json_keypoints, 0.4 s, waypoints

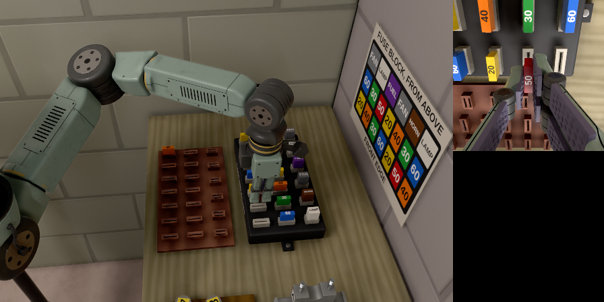R 713 127 102, 0 0 -100, 1 -100 0, 8. Base. Camera 587 -424 823, 7 68 -73, 100 -9 1
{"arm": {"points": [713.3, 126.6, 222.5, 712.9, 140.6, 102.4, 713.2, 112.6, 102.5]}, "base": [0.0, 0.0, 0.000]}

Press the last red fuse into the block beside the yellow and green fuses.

{"arm": {"points": [713.5, 126.7, 207.4, 713.0, 136.6, 87.4, 713.2, 116.6, 87.4]}}
